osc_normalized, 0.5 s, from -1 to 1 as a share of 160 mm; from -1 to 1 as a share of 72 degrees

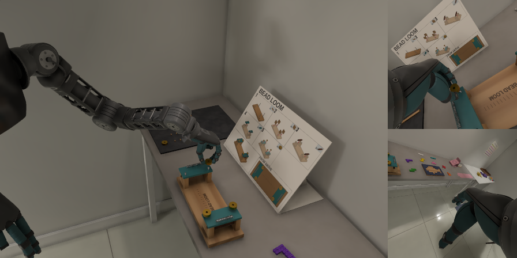R 432 -155 298, 0 0 -100, 100 0 0, 96, tips 15 -12 123, 24 105 124, 6 106 125, -10 40 66. L 543 471 118, 0 1 -100, -63 -78 -1, 20, tips 15 -28 125, 24 -63 125, 6 -62 125, -10 -42 57. Base. Camera 971 -333 866, -43 71 -56, 85 52 0

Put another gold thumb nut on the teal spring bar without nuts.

[0.000, 0.000, 0.000, 0.000, 0.000, 0.000, -1.00, 0.000, 0.000, 0.000, 0.000, 0.000, 0.000, 0.000, 0.000, 0.000, 0.000, 0.000, 0.000, 0.010, -0.014, -0.010, 0.002, 0.002, -0.005, 0.92, 0.000, 0.000, 0.000, 0.000, 0.000, 0.000, 0.000, 0.000, 0.000, 0.000, 0.000, 0.000, 0.000, 0.000, 0.000]
